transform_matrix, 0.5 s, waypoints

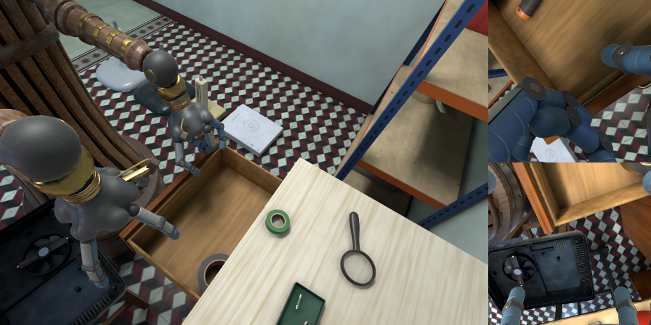R 570 -131 247, 3 6 -100, 44 -90 -4, 195, tips 0 -110 179, 109 0 179, 0 109 179, -109 0 179. L 559 172 158, 51 0 -86, 0 -100 0, 100, tips 0 60 177, -17 0 140, 0 -60 179, 26 0 110. Camera 856 -187 808, -25 51 -82, 82 56 10
right matrix: 0.898 0.438 0.035 0.570 0.436 -0.898 0.064 -0.131 0.059 -0.042 -0.997 0.247; gripper: 0.195; thumb: 0.000 -0.110 0.179; index: 0.109 0.000 0.179; middle: 0.000 0.109 0.179; ring: -0.109 0.000 0.179
left matrix: 0.862 0.002 0.506 0.559 0.001 -1.000 0.002 0.172 0.506 -0.001 -0.862 0.158; gripper: 0.100; thumb: 0.000 0.060 0.177; index: -0.017 0.000 0.140; middle: 0.000 -0.060 0.179; ring: 0.026 0.000 0.110

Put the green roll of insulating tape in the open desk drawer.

right matrix: 0.898 0.438 0.036 0.571 0.435 -0.898 0.063 -0.131 0.059 -0.041 -0.997 0.247
left matrix: 0.875 -0.143 0.462 0.728 -0.126 -0.990 -0.067 0.136 0.467 0.000 -0.884 0.248; index: -0.025 0.000 0.129; ring: 0.026 0.000 0.113
